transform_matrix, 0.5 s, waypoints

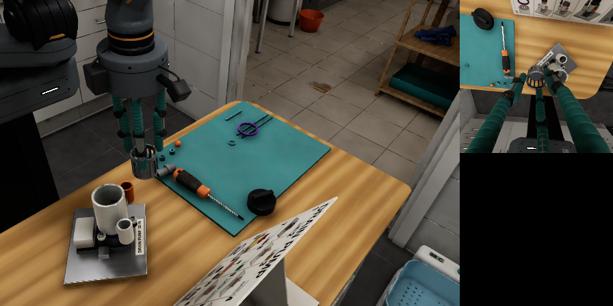R 448 124 219, 1 1 -100, 76 -65 0, 45. Base. Camera 880 -180 672, -47 60 -65, 74 67 8
matrix: 0.647 0.762 0.009 0.448 0.762 -0.647 0.011 0.124 0.014 0.000 -1.000 0.219; gripper: 0.045
base: 0.000 0.000 0.000

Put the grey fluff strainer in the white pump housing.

matrix: 0.929 0.370 0.003 0.433 0.370 -0.929 0.005 0.051 0.005 -0.003 -1.000 0.215; gripper: 0.041
